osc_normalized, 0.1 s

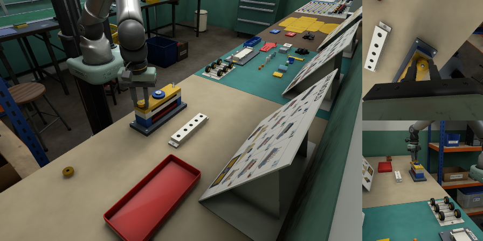R 566 -193 109, 0 0 -100, -80 -60 0, 27. Camera 1042 -588 516, -48 62 -63, 79 61 0

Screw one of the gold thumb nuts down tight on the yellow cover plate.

[0.000, 0.000, 0.000, 0.003, -0.005, -0.321, 1.00]
